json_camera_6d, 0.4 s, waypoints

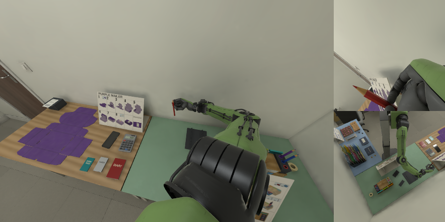R 38 -29 750, -93 35 -15, -36 -67 65, 0, tips 17 35 106, 19 55 109, 7 44 64, -10 42 57. Base. Head -49 46. Camera 823, 0 -70 -72
{"arm": {"position": [0.038, -0.029, 0.750], "rotation": [-0.126, -0.653, -0.747, -0.358, -0.672, 0.648], "gripper": 0.000, "thumb": [0.017, 0.035, 0.106], "index": [0.019, 0.055, 0.109], "middle": [0.007, 0.044, 0.064], "ring": [-0.010, 0.042, 0.057]}, "base": [0.000, 0.000, 0.000], "head": [-0.851, 0.800]}

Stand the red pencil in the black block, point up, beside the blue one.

{"arm": {"position": [0.048, -0.051, 0.704], "rotation": [0.009, -0.682, -0.732, -0.509, -0.633, 0.583], "gripper": 0.001, "thumb": [0.018, 0.039, 0.105], "index": [0.020, 0.052, 0.106], "middle": [0.007, 0.045, 0.064], "ring": [-0.010, 0.042, 0.058]}, "base": [0.000, 0.000, 0.001], "head": [-0.851, 0.800]}
